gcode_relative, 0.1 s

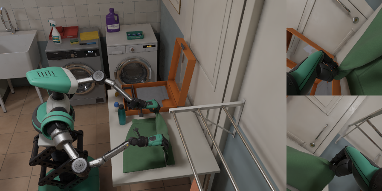R 716 -379 179, 64 -3 -77, 76 -3 64, 0, tips 19 37 124, 22 51 126, 4 46 124, -12 47 121, -28 49 109. L 754 17 108, 40 26 -88, -91 8 -40, 1, tips 17 -35 124, 22 -51 126, 4 -50 126, -13 -47 121, -27 -49 109. Base. Camera 393 -1422 1418, 14 78 -62, 98 -19 -1

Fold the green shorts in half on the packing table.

T1 G91 G1 X-8.3 Y0.3 Z-7.5
T2 G91 G1 X-4.5 Y0.4 Z-3.7 A0.9 B0.1 C0.5 S0.0
